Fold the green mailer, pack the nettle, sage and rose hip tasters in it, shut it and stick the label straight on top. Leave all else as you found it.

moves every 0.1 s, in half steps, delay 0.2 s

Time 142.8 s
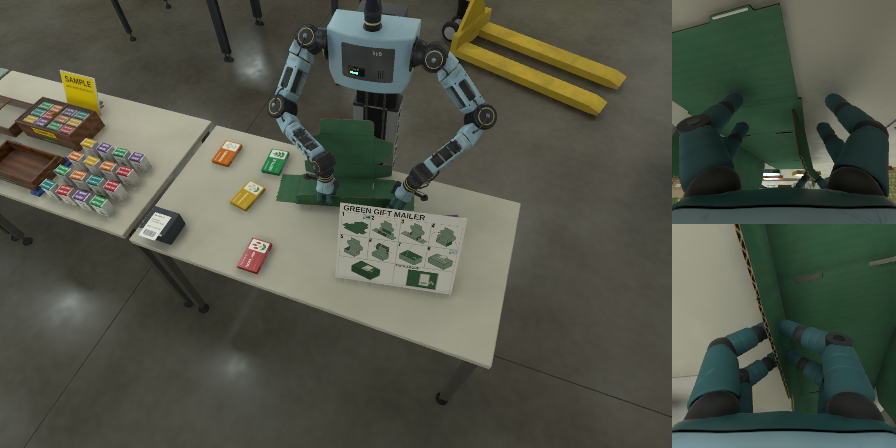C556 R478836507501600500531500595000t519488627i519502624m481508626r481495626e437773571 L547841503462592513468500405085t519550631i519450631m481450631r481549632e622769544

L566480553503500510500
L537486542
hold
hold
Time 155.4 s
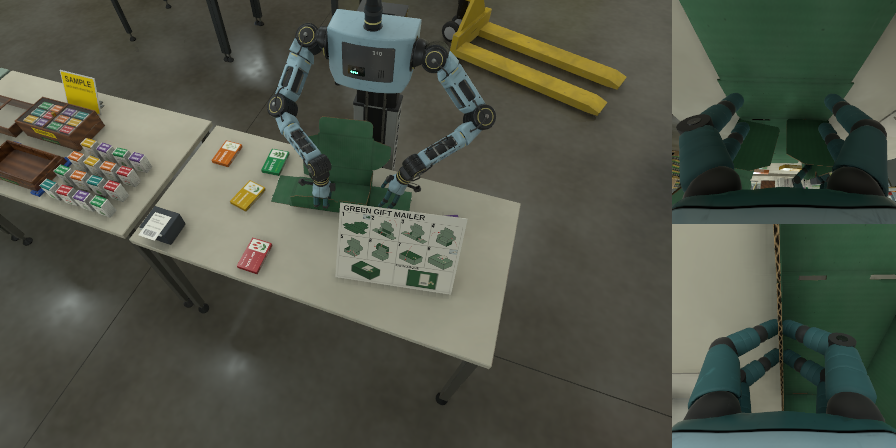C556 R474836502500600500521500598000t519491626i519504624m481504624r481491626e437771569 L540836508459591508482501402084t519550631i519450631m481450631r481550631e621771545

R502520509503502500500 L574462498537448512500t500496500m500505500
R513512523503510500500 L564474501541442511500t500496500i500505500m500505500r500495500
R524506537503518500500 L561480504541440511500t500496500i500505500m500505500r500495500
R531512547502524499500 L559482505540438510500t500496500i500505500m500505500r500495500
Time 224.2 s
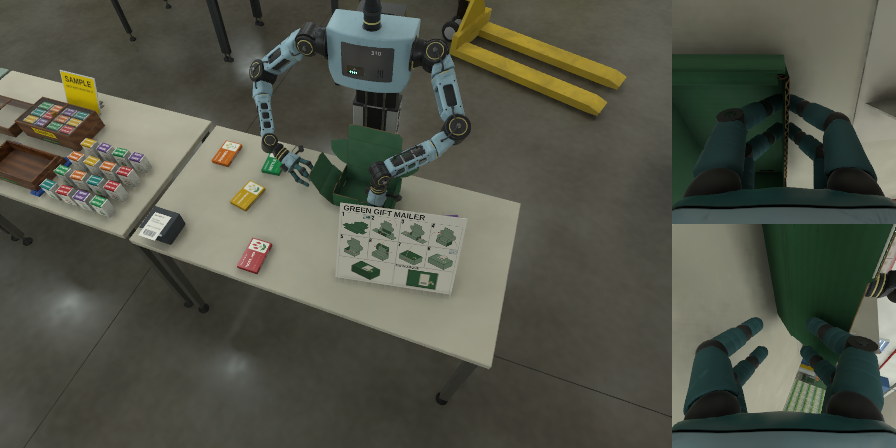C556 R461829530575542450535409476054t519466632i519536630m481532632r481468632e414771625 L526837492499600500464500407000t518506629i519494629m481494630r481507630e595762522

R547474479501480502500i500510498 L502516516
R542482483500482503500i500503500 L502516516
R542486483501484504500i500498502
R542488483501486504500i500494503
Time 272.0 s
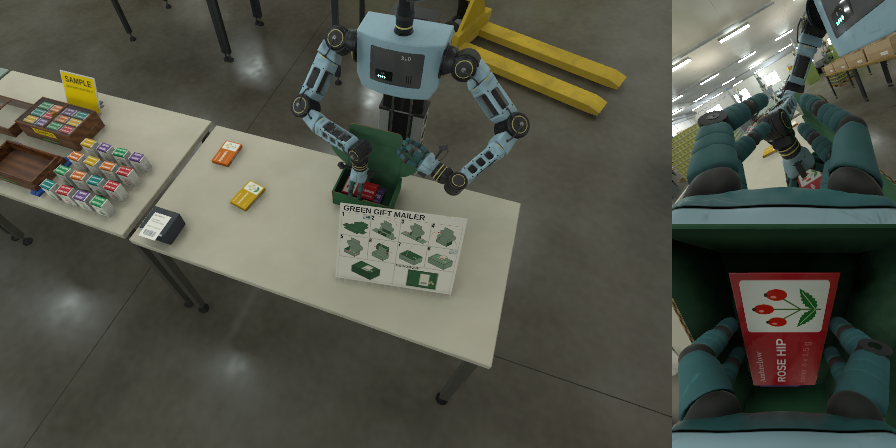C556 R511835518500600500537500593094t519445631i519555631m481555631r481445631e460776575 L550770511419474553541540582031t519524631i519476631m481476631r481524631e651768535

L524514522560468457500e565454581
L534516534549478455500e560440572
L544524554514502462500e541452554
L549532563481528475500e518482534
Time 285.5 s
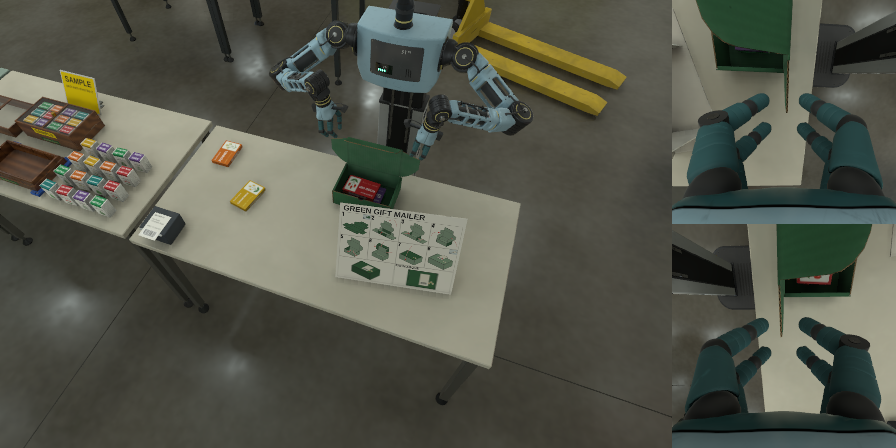C556 R486784550520598496463503407030t518477631i519523631m481522631r481477631e437764611 L565785519481598510534497594030t519523631i519477631m481477631r481523631e646756529

R517562502496500501500t500504500i500496500m500497500r500504500 L492560509t500489496i500517494m500517494r500483494
R517564502t500506498i500490497m500490497r500509497 L490562507496502501500t500496500i500504500m500504500r500496500
R516562501t500503501i500497501m500497501r500503501 L492560509t500498502i500502502m500502502r500499502
R514556502t500503501i500497501m500497501r500503501 L492556509t500500502i500499503m500499503r500501503
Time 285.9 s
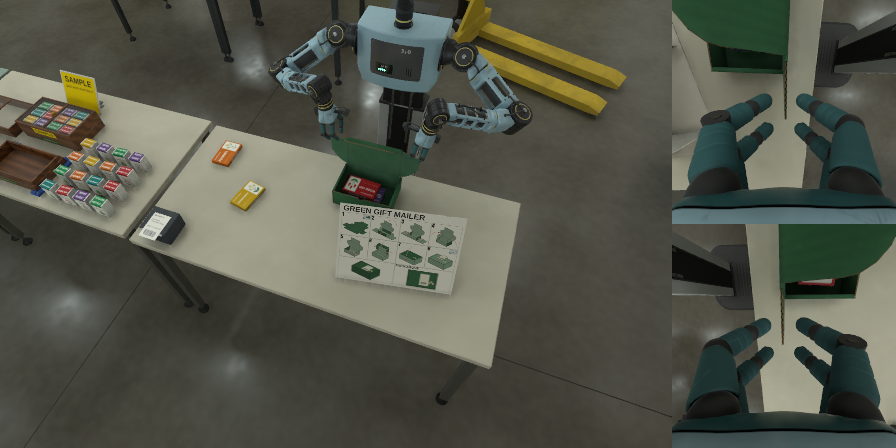C556 R488790551520598495463502407023t518480630i519519631m481519630r481481630e437763613 L564791521482598510534497594019t519518630i519483630m481483630r481518629e646758530

R510538500t500502501i500498501m500499501 L495536506t500497500i500502501m500502501r500498501
Rt500504500i500496500m500496500r500504500 L498518504t500495500i500504500m500504500r500496500
Rt500505500i500495500m500496500r500504500 Lt500495500i500505500m500505500r500495500
Rt500505500i500496500m500496500r500504500 Lt500496500i500505500m500505500
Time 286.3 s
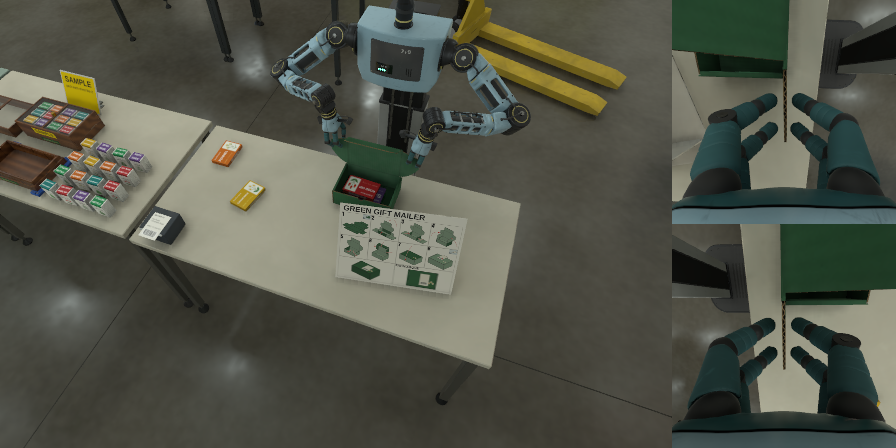C556 R490801550520598494463501407014t518485631i519514631m481515631r481485631e438766615 L562801522482598509535498594012t519514631i519486631m481486631r481514631e646761532

Rt500505500i500496500m500496500r500504500 Lt500495500i500505500m500505500r500496500
Rt500505500i500496500m500496500r500504500 Lt500495500i500505500m500505500r500495500
Rt500505500i500496500m500496500r500504500 Lt500495500i500505500m500505500r500495500
Rt500501500i500498500m500496500r500504500 Lt500496498i500506497m500506497r500494497
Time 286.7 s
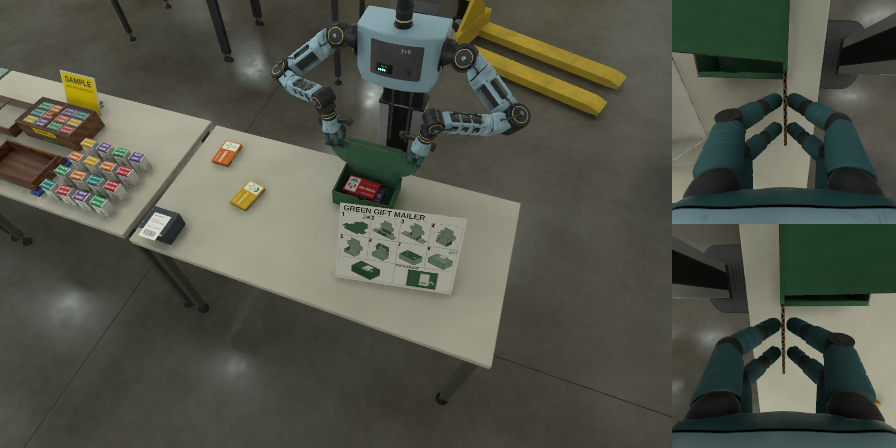C556 R490801550520598493463501407004t518490631i519510631m481511631r481489631e438766616 L562801522481598508535499594002t519509631i519491631m481491631r481510631e646761532

Rt500499500i500501500m500501500r500505500 Lt500487493i500520489m500519489r500481490
Rt500508496i500488495m500489495r500510495 Lt500479487i500531478m500530479r500470480
Rt500518490i500475485m500476486r500523486 Lt500477485i500534474m500533475r500467476
Rt500524485i500465475m500465475r500533475 Li500533475m500532476
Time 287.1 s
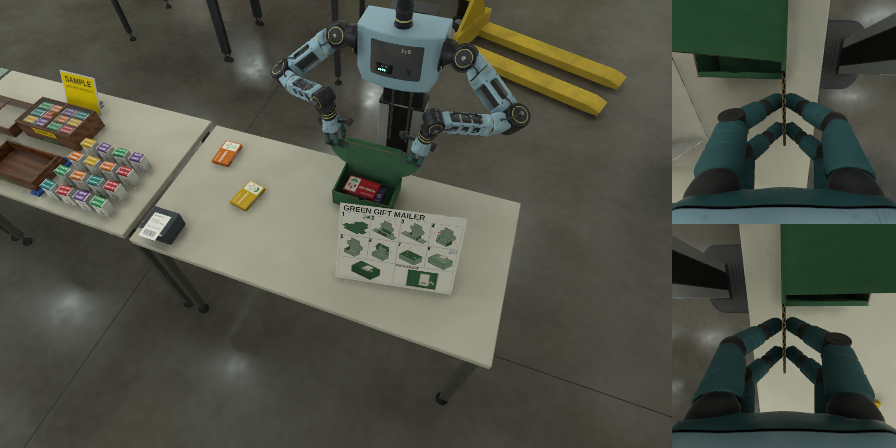C556 R490801550520598493463501407001t518492631i519509631m481509631r481493631e438766616 L562801522481598508535499594000t519507631i519493631m481494631r481508631e646761532

Lr500468477
Rm500467476
Rr500531477 Lt500479487
R501498502498494501500 L500498500498504501500
R500500493490474503500 L495498494492526506500
R497500482480450503500 L491500484486550511500
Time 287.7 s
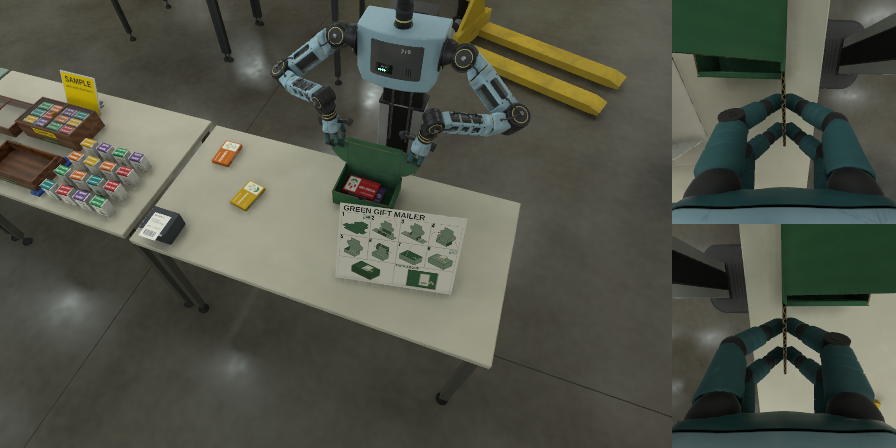C556 R490801550520598493463501407000t518494630i519507631m481507630r481494630e438766616 L562801522481598508535499594000t519506630i519494630m481494630r481507630e646761532

R497500477473434501500 L485500481481568517500
R499500473472428499500 L481500479479574519500
R502498473469426496500 L478498481480576523500
R507500472470426493500 L477500483482576526500
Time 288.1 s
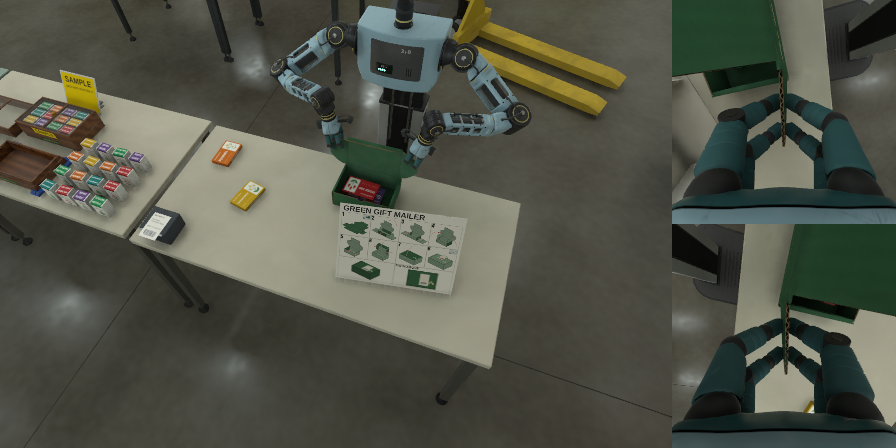C556 R489801547521597488492490401000t518495630i519507631m481507630r481494630e437764616 L561801519477597506561509579000t519506630i519494631m481495630r481507630e646760532

R509500473471426489500 L475500487485576529500
R513500475473426485500 L474500489489576531500
R516500475473426481500 L472500493493576533500
R517500477476426478500t501521488i500465474r500530479 L471500495497576532500
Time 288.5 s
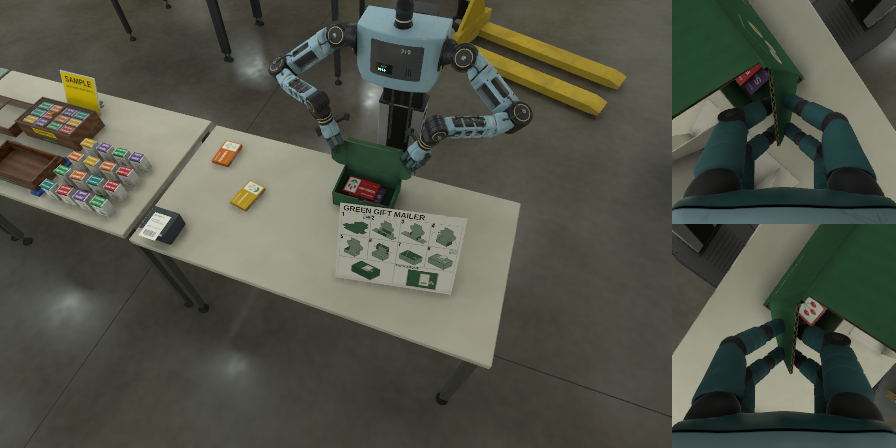C556 R490801542531594484535473410000t518495629i519507631m481507630r481495629e436763617 L556801515467594509587526542000t519506630i519493631m481494630r481506630e647759532

R521500479477426477500 L470500498500574533500r500470480
R523500480482426476500 L468500502504574532500
R527500482485424477500 L468500504506576528500
R529500485490424480500 L468500507507578522500t499481489i500535474m500534475
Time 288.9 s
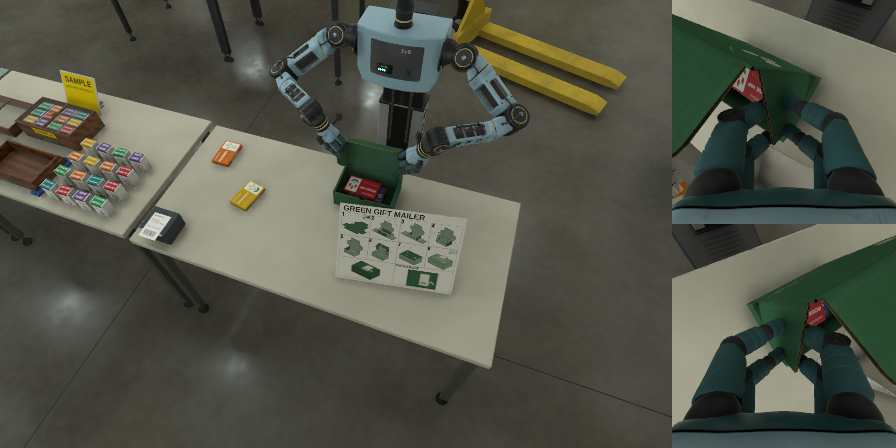C556 R493801538548587490566456438000t519495629i519508631m481508631r481495629e437764614 L551801515458587526590543500000t519505629i519492631m481493631r481506629e645761531

R531500488494422482500t500520489i500464473m500465474r500529480 L469500512506578518500
R533500490496422485500 L469498516507580512500
R535498493496420488500 L470498520506580511500i500537473m500535474r500471481
R536496498497424490500e538492418 L471496522504576509500
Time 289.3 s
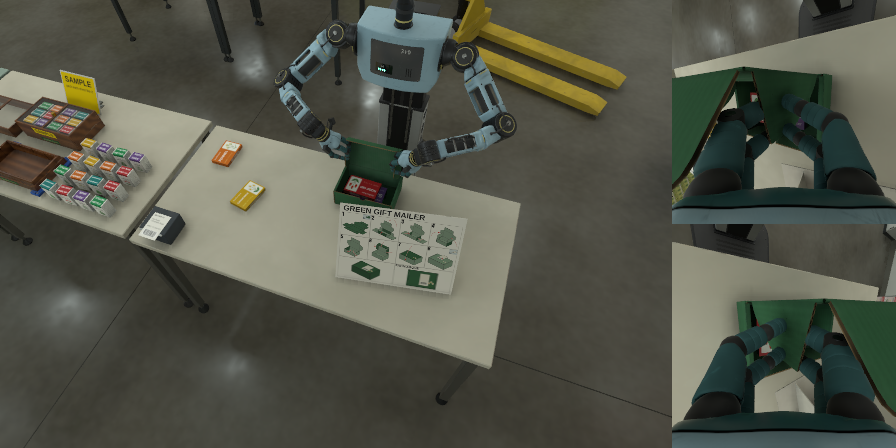C556 R498802535556582512581447476000t519496629i519509632m481508631r481495629e442768603 L546802516467582547576553462000t519505629i519491632m481492631r481506629e634765526

R526496501497448492500e524490446 L481498517503552508500
R515498503497474492500t499518490i500462471e511494474 L490498513503526508500
L496498508
R505498504 Lt500482490i500537472m500535473
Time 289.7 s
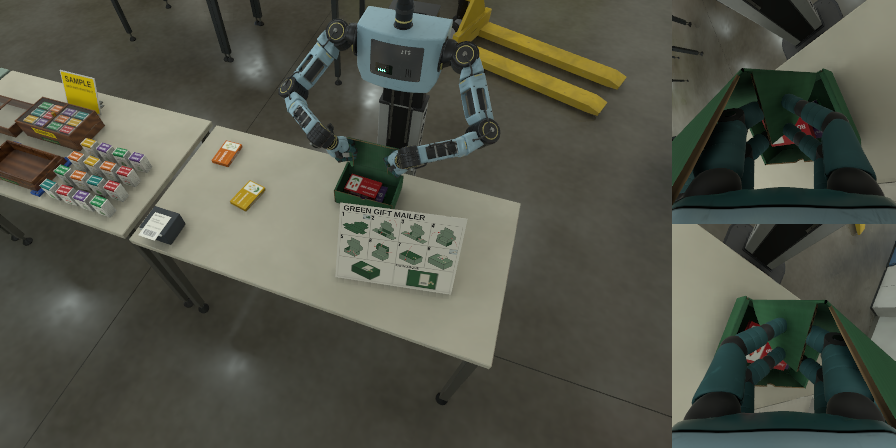C556 R502802535549581534584446509000t519496629i519509632m481508631r481495629e448767588 L543802519488580558554554436000t519505629i519491632m481492631r481506629e619766521

hold
hold
hold
R501498502498506494500m500465473r500529481 L500498503502494506500
R492498503498528494500e477496533 L508498497502472506500
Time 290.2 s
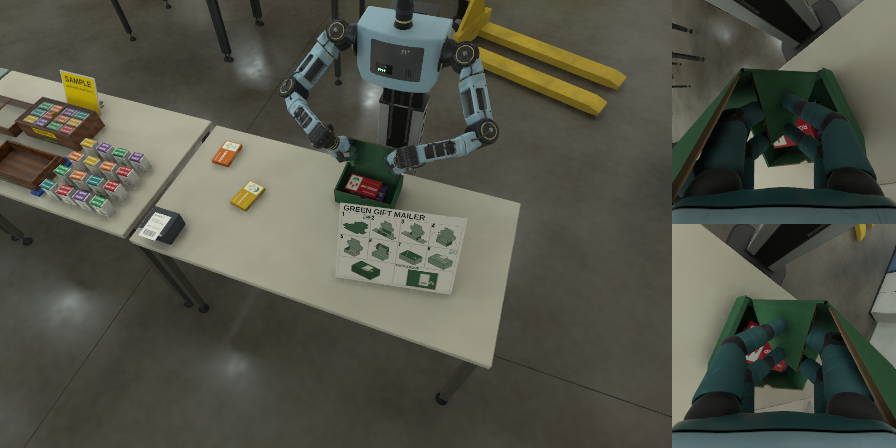C556 R503802535548580535583445511000t519496629i519509632m481508631r481495629e448766587 L543802519489580558553555435000t519505629i519491632m481492631r481506629e618766520

R481498505496554495500t500514493i500469480m500472481r500523487e460496563 L518498491501446504500t499487493i500530480m500529481r500478487
R473498508498574497500t500505498i500489495m500489495r500508496e452496585 L525496486500426503500t500495498i500511495m500511495r500492496
R470494510497580500500t500499500i500501500m500501500r500499500 L529494488498422501500t500501500i500499500m500499500r500501500
R470492513500578503500t500497500i500503500m500503500r500497500 L531492488499422498500t500503500i500497500m500497500r500503500
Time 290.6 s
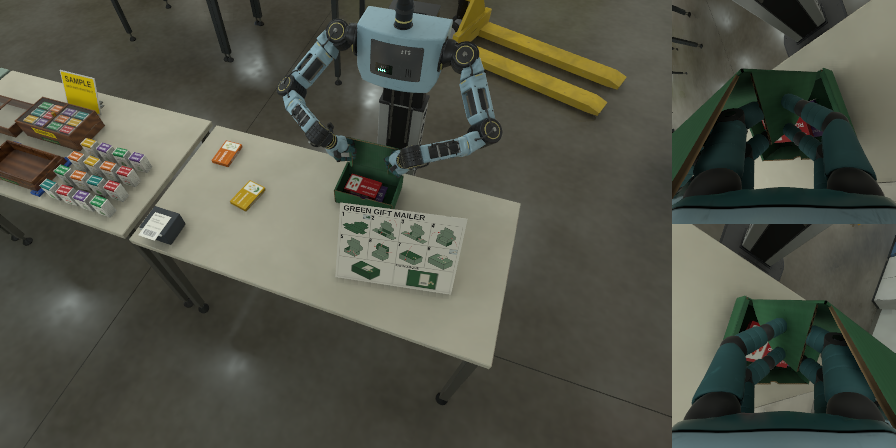C556 R501802535552581527584446499000t519496629i519509632m481508631r481494629e445765591 L544802518481581556561554442000t519505629i519491632m481492631r481506629e622766522

R470490513502574506500t500495500i500504499m500504499r500495500 L533490490497426492500t500505500i500494499m500494499r500505500
R469484516506566511500t500481501i500516498m500516498r500481501 L533484490496432488500t500520501i500482498m500481498r500521501
R469476519507560512500t500471502i500527498m500525499r500467501 L534476492496438485500t500528502i500474499m500474499r500533501
R467462523509556516500t500478501i500520499m500520500r500476501 L538462494497444482500t500521502i500481500m500480500r500524501
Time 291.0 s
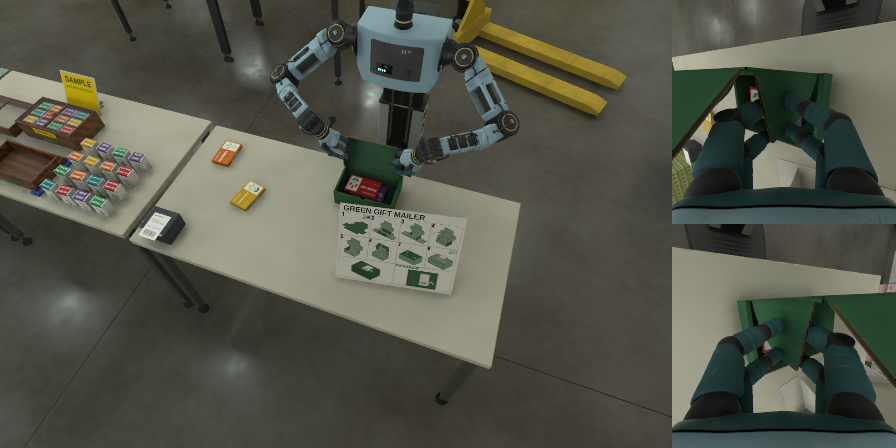C556 R496801536556583501576449460005t519492629i519513632m481512632r481491629e438763607 L548801515460583539582551476005t519509629i519487632m481488632r481510629e638764528

R465448527511554514500i500510500r500488500 L545448496500446480500i500490500m500490500r500511501
R463438531516558511500t500497500r500498500 L549438498505444481500r500501500
R466438534521562504500 L550438502513440485500
R471458535523562487500 L545458506526438495500e551444527
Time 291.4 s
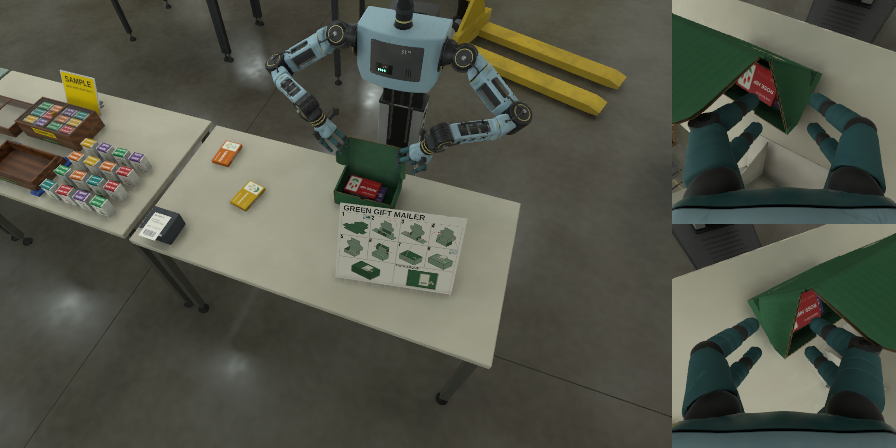C556 R489793540544588485558459430053t519466631i519535631m481534631r481465631e432755618 L556793513458589520591540511053t519534631i519465631m481466631r481536631e650756532

R478484534523558467500 L539484511537440509500
R485508529519556453500 L531508511546444520500
R488520527517554444500 L527520512549446528500
R489526526516552442500 L524526512552448531500
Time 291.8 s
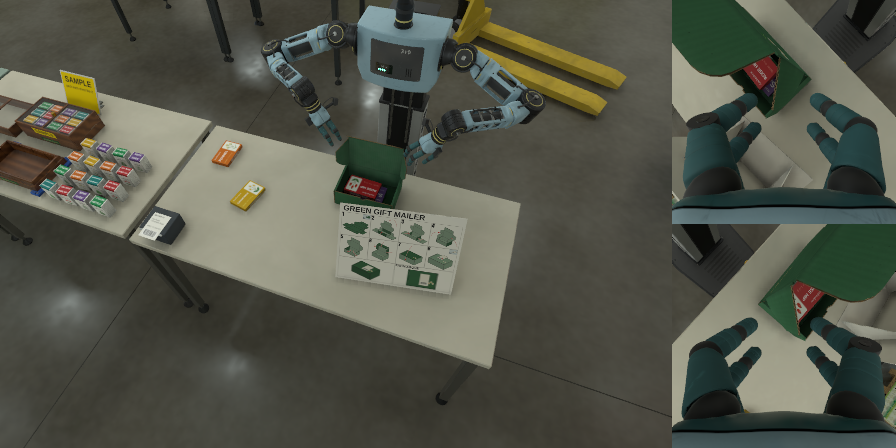C556 R484787545544588481529466411054t519465631i519535631m481535631r481465631e430748625 L563787514455588517583534545054t519535631i519465631m481465631r481535631e657748536

R491528524515550441500 L526528511551448534500
R490530523513552442500 L523530510551448534500
R490532523513552442500 L524534509550448532500
R491538522515552443500 L520538510550448532500
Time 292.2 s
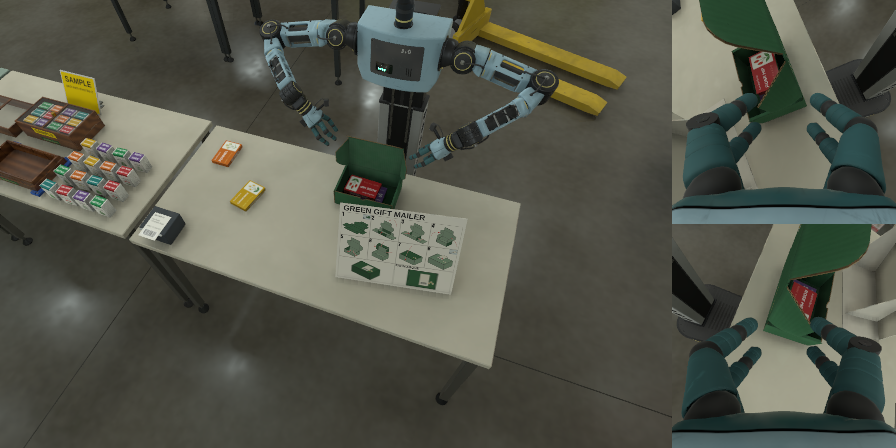C556 R483790549565571472488473404054t519465631i519535631m481535631r481465631e429735637 L566790516434571524557527577054t519535631i519465631m481465631r481535631e665735544

R498544517514550446500 L511544511547450532500
R518556501511540459500 L487556515537460525500
R537564489507528472500 L465564517524474515500
R535548486503514485500 L465548514512486506500
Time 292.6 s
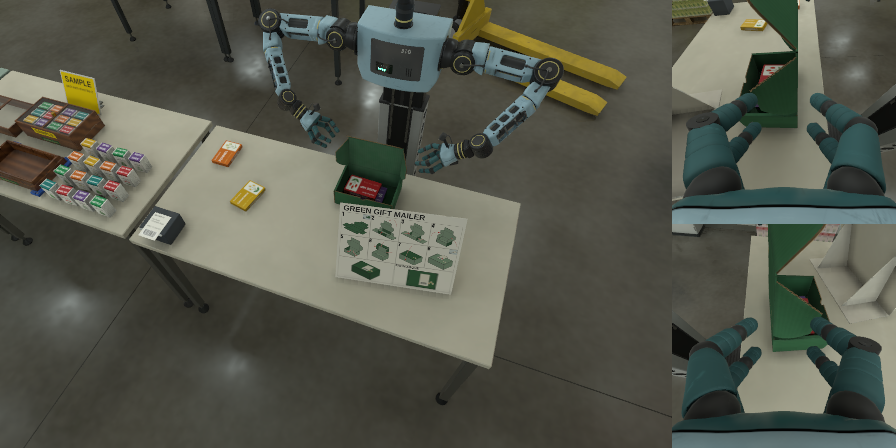C556 R482796552575549455452492412054t519465631i519535631m481535631r481465631e430728641 L569796518415549519526508596054t519535631i519465631m481465631r481535631e667728546

R520524493 L480524507504494502500
R507506500
hold
hold
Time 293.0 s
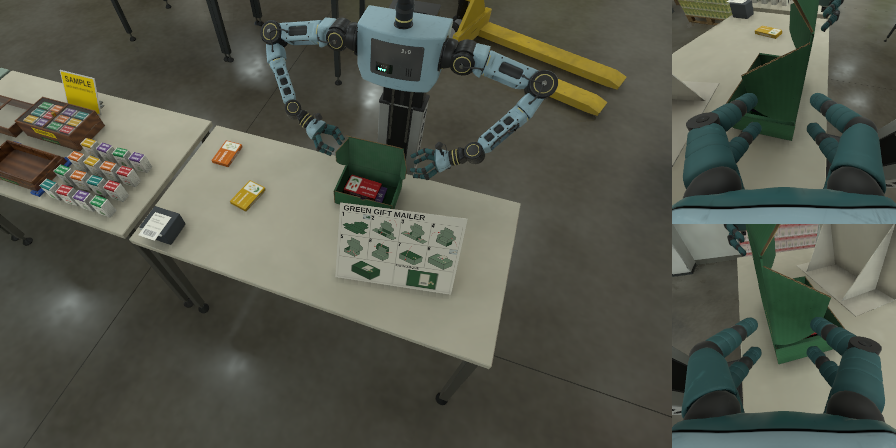C556 R487805550575541447441502419054t519465631i519535631m481535631r481465631e430738640 L564805519410541513514498599054t519535631i519465631m481465631r481535631e666738546

hold
hold
L502498499
hold
hold
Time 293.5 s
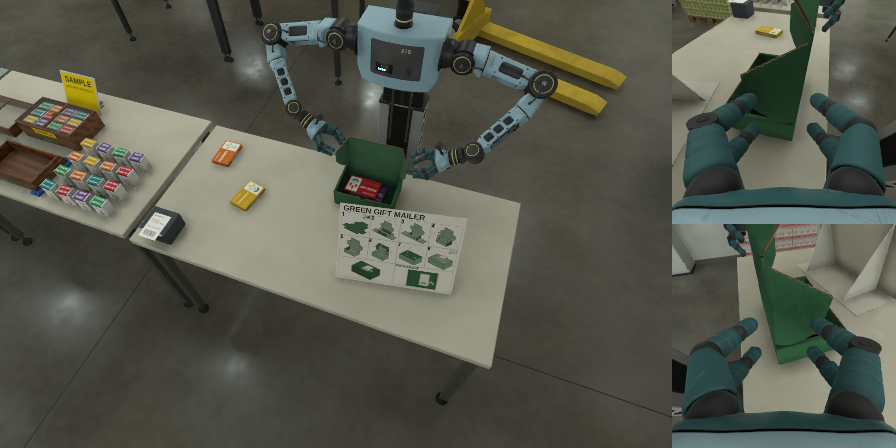C556 R488805550574541447441502419054t519465631i519535631m481535631r481465631e430738640 L564805520410541513514499599054t519535631i519465631m481465631r481535631e666738546

hold
R512500486 L482500503500494500500
R524500469500502500500 L461500505500488500500
R536500462500506500500 L446500509500486500500
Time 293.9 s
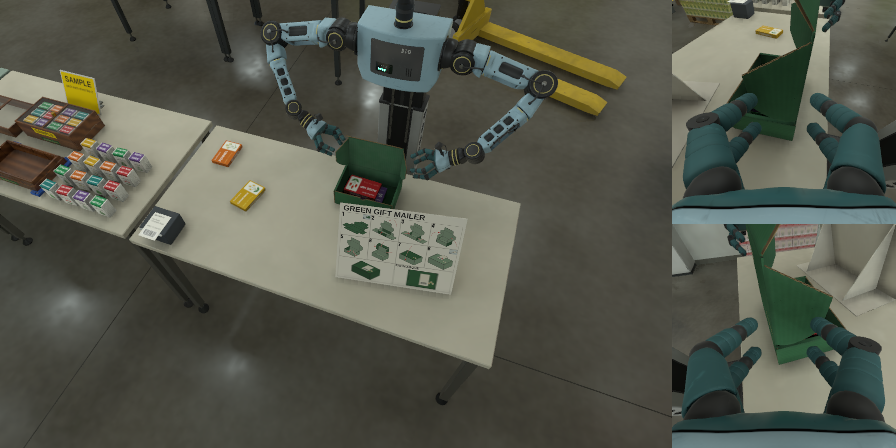C556 R488805550574541447441502419054t519465631i519535631m481535631r481465631e430738640 L564805519410541513514499599054t519535631i519465631m481465631r481535631e666738546

R544498466500510500500 L444500513500486500500
R551498474500512500500 L446498519500486500500
R555498480500514500500t500501500i500499500m500499500r500501500 L449498522500484500500t499499500i500501500m500501500r500499500
R559498485500518503500t500505499i500492499m500493499r500507499 L449498526500482500500t499493499i500510499m500510499r500490499
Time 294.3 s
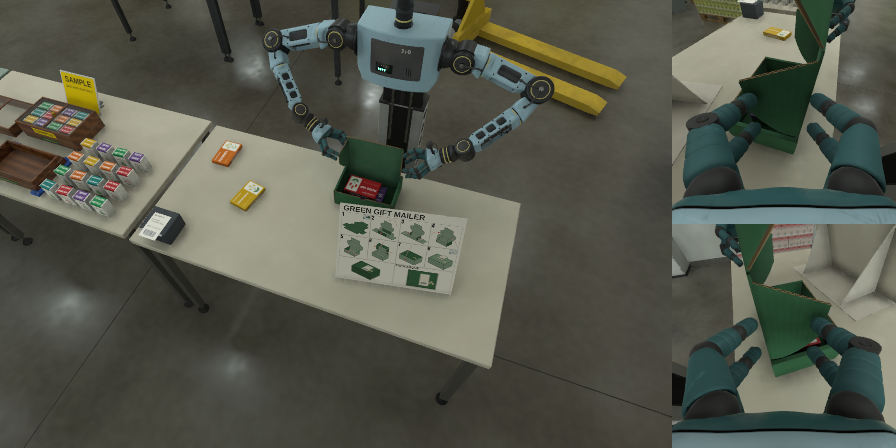C556 R494805544572541444439502421054t519465631i519535631m481535631r481465631e431745638 L555805520409542506506498600054t519535631i519464631m481465631r481535631e665743546

R557498489498518501500t500512498i500481497m500482497r500518497 L451498528498482501500t500492498i500513498m500512498r500488498
R541496494498508501500t500517497i500473494m500475494r500525494 L464496522498492501500t500493499i500511499m500509499r500491499
R524496499499496498500t500509499i500484497m500487497r500513497 L481496515498504501500t500494499i500510499m500507499r500494499
R511498501500488500500t500510499i500488497m500490498r500509498 L492498509500514500500t500495500i500508499m500505500r500495500
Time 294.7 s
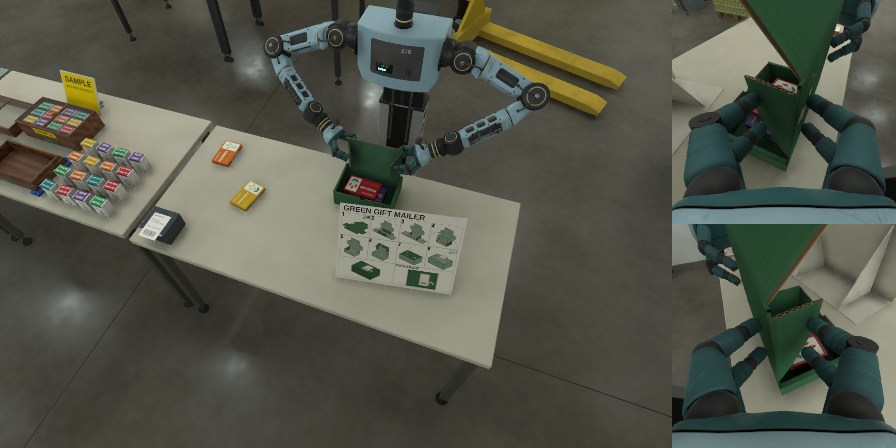C556 R504805540566541437431501428039t519472630i519528630m481524630r481476629e432749634 L546805524409541496495499600043t518529630i519470631m481474630r481527630e663748544

R510500503500484500500t500509499i500490498m500493499r500507499 L496500508500518500500t500495500i500508499m500506500r500494500
R510500503500482500500t500509498i500489497m500491498r500508498 L496498508500520500500t500494499i500509498m500507499r500493499
R507498502500480500500t500509498i500488497m500489497r500509498 L498498507500520500500t500493499i500510498m500508498r500492498
R506498501500478500500t500509498i500489497m500487495r500510497 L498498507500522500500t500493499i500511498m500509498r500491498
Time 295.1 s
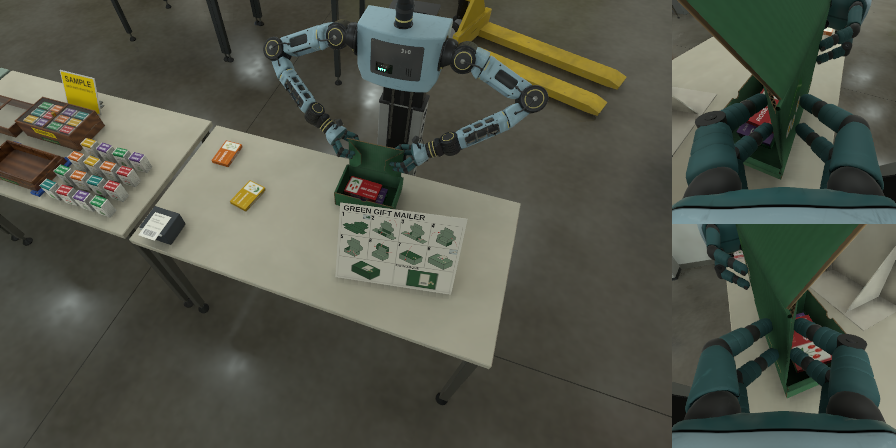C556 R506805541570541442436501423017t519483629i519516629m481513628r481487627e432751633 L544805526409541503502499600030t518523630i519477630m481480630r481521630e661749543

R507498502500476500500t500509498m500486495r500511497e500510480 L496500505500522500500t500493499i500511498m500508498r500492498
R507498502499476498500t500509498i500493498m500485494r500511496 L495500506500524500500t500493498i500511497m500509497r500491497
R507500502500476500500i500491497m500484493r500513495 L496500505500524500500t500493498i500510497m500510497r500491497e485512484
R508500504502476499500t500508496i500489495m500484491r500514493 L496498508500526500500t500493498i500508497m500510497r500491497
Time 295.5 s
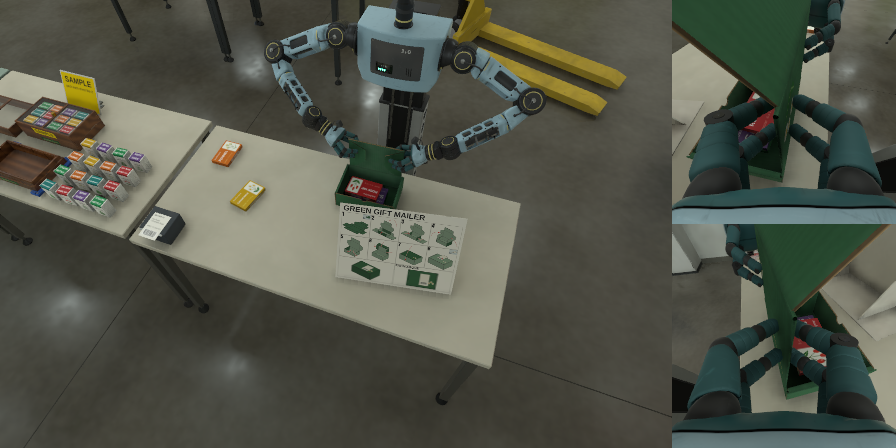C556 R507805541578541452447501415004t519489628i519509628m481509627r481491627e432753630 L544805527410541515516499599011t518515629i519487628m481488628r481512628e660751542

R508500504502474499500t500509496i500488495m500483491r500516492 L496498508500526500500t500493499i500508498m500510497r500490497
R510498503499472498500i500487494m500482490r500518491 L494498509498528501500t500493498i500509497m500510496r500489496
R511498501499472498500t500510496i500486494m500482490r500519490 L493498508500528503500t500493497i500511496m500511495r500487495
R512498503499472498500t500511495i500486493m500481489r500520489 L492498509501528502500t500492497i500512495m500512495r500485494
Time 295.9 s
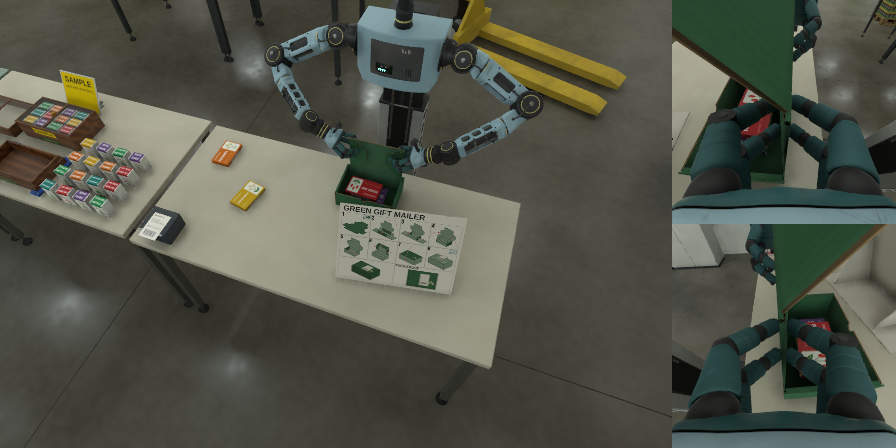C556 R508805541584541465461502408003t519490628i519509628m481507627r481491628e432755627 L544805528414541529531498595005t518511629i519490628m481491628r481510628e657753539

R512498503500474500500t500512494i500485493m500481488r500522487 L492500509501526502500t500491496i500513494m500512494r500484492
R512500503500480500500m500480488r500523486 L492498509500518500500i500513494m500513494r500482491
Rt500513493i500484492m500480488r500525485 L492498509t500489495i500514494m500513494r500481490
Rt500514493m500479488r500526484 L492498509500504500500t500488495i500514494m500514494r500479489e491520504
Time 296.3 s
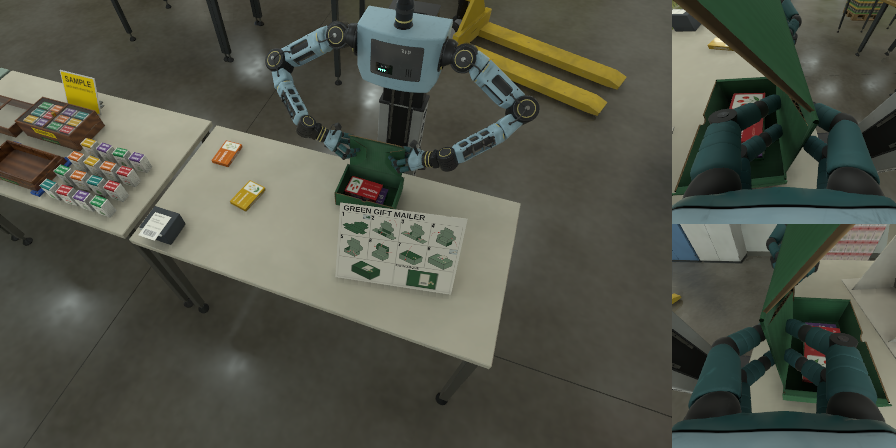C556 R508805542589541478476501403002t519489629i519508627m481506626r481490628e433758623 L544805529419541542545499589004t518512629i519491627m481492627r481511628e654756537

R511498501t500515492i500483492m500479487r500527483 Lt500487494i500515493m500515493r500478488e491538522
Rt500516492i500482492m500478486r500528482 Lt500487493i500516492m500516492r500477487e490554533
Rt500516491i500482491m500477485r500529480 Lt500486493i500517492r500476486e486562541
Lt500485492i500518491m500517491r500475485e481568547
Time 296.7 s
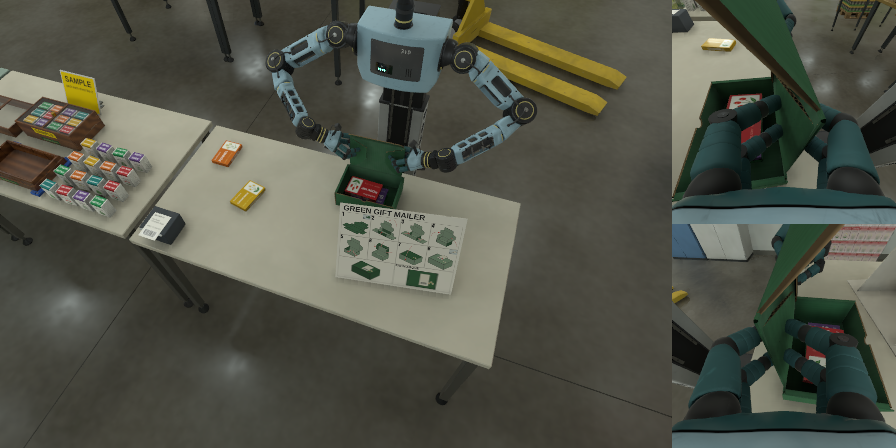C556 R508805542589541481478502402002t519489629i519507627m481506626r481490628e434758621 L544805529420541544548498588004t518512629i519491627m481493627r481511628e653759537

Lt500484492i500519491m500518491r500474484e475572552
Li500522488m500521488r500475486e467574558
R510500500499504498500t500508496i500491496m500488493r500516491 L492500506500496503500t500492497i500512495m500511495r500487494e469566559
R510500500499512498500t500500501i500500501m500501500r500501500 L494500505498488501500t501500500i500499500m500499500r500499500e482544552
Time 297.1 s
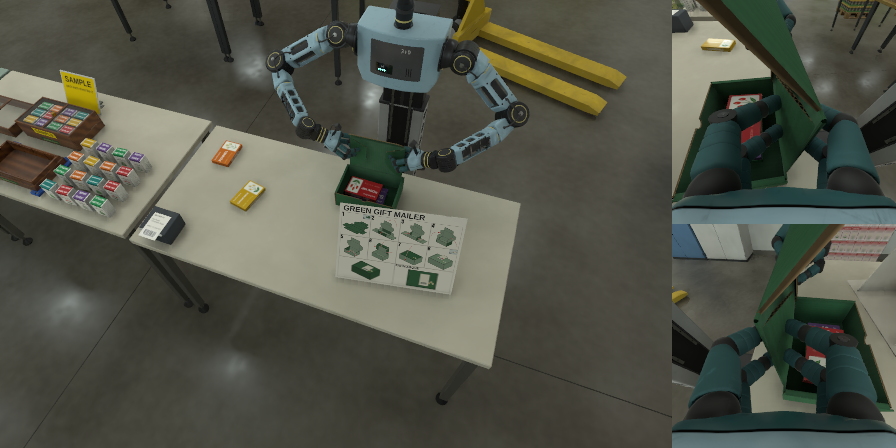C556 R508805542589541481478502402002t519489628i519507627m481506626r481490628e434758621 L544805529420541544548498588004t518511629i519491627m481493627r481511628e651769545

R509500498499518498500t500498500i500502500m500502500r500498500 L494500502500482500500t500502500i500498500m500498500r500502500
R507498500500522500500t500496500i500504500m500504500r500496500 L495500504500478500500t500504500i500496501m500496501r500504500
R502500499500524500500t500489500i500513501m500513502r500489501 L497500500500476500500t500511501i500488502m500487502r500511501
R497500500500526500500t500474501i500529503m500530504r500474502 L502500499500474500500t500525501i500472503m500470503r500526501
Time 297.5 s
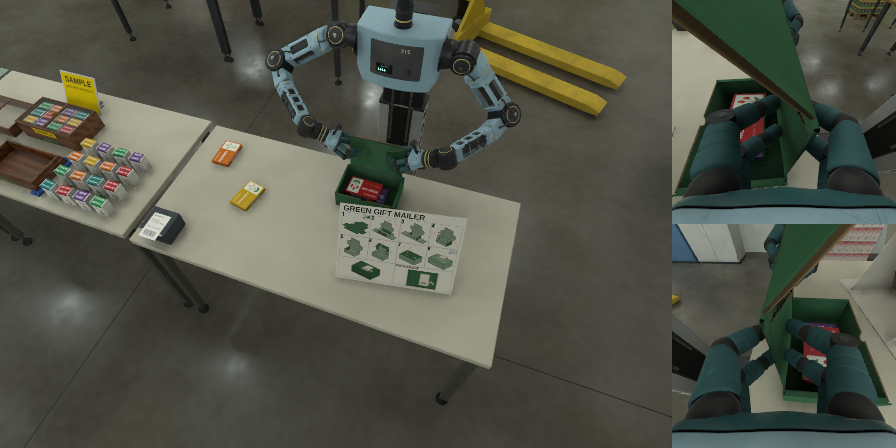C556 R509805542588540474471501404006t519487629i519509627m481508626r481488629e433758623 L543805529417541539542498591008t519514629i519489627m481491627r481513629e649777554

R496498501500526500500t500472500i500532502m500527504r500472501 L505500496500472500500t500527500i500468502m500472503r500523501
R496498501500528500500t500485501i500529501m500518503r500483501 L505498496500470500500t500514501i500471500m500482502r500515501
R493498500498532501500t500498501i500521499r500495500 L505500496498468501500t500502501i500480499m500494501r500505501
R491500502498534501500 L508500497498466501500i500488499
